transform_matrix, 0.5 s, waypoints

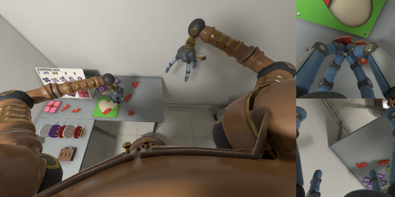R 611 -371 1129, 0 0 -100, 0 100 0, 195, tips 0 -110 179, 109 0 179, 0 109 179, -109 0 179. L 573 161 889, 0 0 -100, 66 75 0, 8, tips 0 13 179, 14 0 179, 0 -14 179, -13 0 179. Base. Camera 102 -14 1686, 47 -9 -88, -19 -98 0
right matrix: -1.000 0.000 -0.003 0.611 0.000 1.000 0.002 -0.371 0.003 0.002 -1.000 1.129; gripper: 0.195; thumb: 0.000 -0.110 0.179; index: 0.109 0.000 0.179; middle: 0.000 0.109 0.179; ring: -0.109 0.000 0.179
left matrix: -0.748 0.663 0.002 0.573 0.663 0.748 -0.002 0.161 -0.003 0.000 -1.000 0.889; gripper: 0.008; thumb: 0.000 0.013 0.179; index: 0.014 0.000 0.179; middle: 0.000 -0.014 0.179; ring: -0.013 0.000 0.179
base: 0.000 0.000 0.000

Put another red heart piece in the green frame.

right matrix: -1.000 0.000 -0.001 0.611 0.000 1.000 0.001 -0.371 0.001 0.001 -1.000 1.129
left matrix: 0.008 1.000 -0.007 0.563 1.000 -0.008 0.000 0.226 0.000 -0.007 -1.000 0.879; gripper: 0.000; thumb: 0.000 0.008 0.176; index: 0.008 -0.001 0.176; middle: 0.000 -0.006 0.175; ring: -0.005 0.000 0.175
